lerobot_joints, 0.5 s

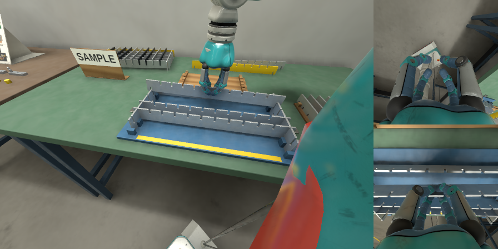R joints 32 77 -48 126 -108 80 65, 335 -351 71, 2 2 -100, -98 17 -2, 2, tips 0 -7 123, 7 0 123, 0 9 123, -9 0 122. L joints 86 87 -95 119 -84 69 61, 381 373 165, 0 0 -100, 97 24 0, 27, tips 0 20 123, 20 0 123, 0 -20 123, -20 0 123. Torso joints 532. Base. Head -44 44. Camera 135 -57 270, 52 -50 -69, -70 -72 0
{"right_j1.pos": 32.4, "right_j2.pos": 76.8, "right_j3.pos": -48.1, "right_j4.pos": 126.0, "right_j5.pos": -108.0, "right_j6.pos": 80.2, "right_j7.pos": 64.5, "right_grip.pos": 2, "right_thumb_x.pos": 0.0, "right_thumb_y.pos": -7.0, "right_thumb_z.pos": 122.8, "right_index_x.pos": 7.3, "right_index_y.pos": 0.0, "right_index_z.pos": 122.7, "right_middle_x.pos": 0.0, "right_middle_y.pos": 8.8, "right_middle_z.pos": 122.8, "right_ring_x.pos": -9.0, "right_ring_y.pos": 0.0, "right_ring_z.pos": 122.3, "left_j1.pos": 85.6, "left_j2.pos": 87.4, "left_j3.pos": -95.4, "left_j4.pos": 119.5, "left_j5.pos": -84.4, "left_j6.pos": 69.2, "left_j7.pos": 60.9, "left_grip.pos": 22, "left_thumb_x.pos": 0.0, "left_thumb_y.pos": 20.5, "left_thumb_z.pos": 123.3, "left_index_x.pos": 20.4, "left_index_y.pos": 0.0, "left_index_z.pos": 123.4, "left_middle_x.pos": 0.0, "left_middle_y.pos": -20.4, "left_middle_z.pos": 123.2, "left_ring_x.pos": -19.9, "left_ring_y.pos": 0.0, "left_ring_z.pos": 123.0, "t1.pos": 531.9, "forward.pos": 0.0, "left.pos": 0.0, "turn_left.pos": 0.0, "pan.pos": -44.1, "tilt.pos": 44.0}

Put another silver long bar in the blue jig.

{"right_j1.pos": 32.4, "right_j2.pos": 75.7, "right_j3.pos": -48.8, "right_j4.pos": 125.1, "right_j5.pos": -108.9, "right_j6.pos": 80.5, "right_j7.pos": 64.5, "right_grip.pos": 0, "right_thumb_x.pos": 0.0, "right_thumb_y.pos": 12.3, "right_thumb_z.pos": 109.5, "right_index_x.pos": -18.7, "right_index_y.pos": 0.0, "right_index_z.pos": 101.8, "right_middle_x.pos": 0.0, "right_middle_y.pos": -18.1, "right_middle_z.pos": 102.8, "right_ring_x.pos": 16.0, "right_ring_y.pos": 0.0, "right_ring_z.pos": 104.3, "left_j1.pos": 85.5, "left_j2.pos": 87.4, "left_j3.pos": -95.4, "left_j4.pos": 119.5, "left_j5.pos": -84.4, "left_j6.pos": 69.2, "left_j7.pos": 60.8, "left_grip.pos": 22, "left_thumb_x.pos": 0.0, "left_thumb_y.pos": 20.5, "left_thumb_z.pos": 123.3, "left_index_x.pos": 20.5, "left_index_y.pos": 0.0, "left_index_z.pos": 123.4, "left_middle_x.pos": 0.0, "left_middle_y.pos": -19.8, "left_middle_z.pos": 123.4, "left_ring_x.pos": -20.3, "left_ring_y.pos": 0.0, "left_ring_z.pos": 123.5, "t1.pos": 531.9, "forward.pos": 0.0, "left.pos": 0.0, "turn_left.pos": 0.0, "pan.pos": -44.0, "tilt.pos": 44.0}
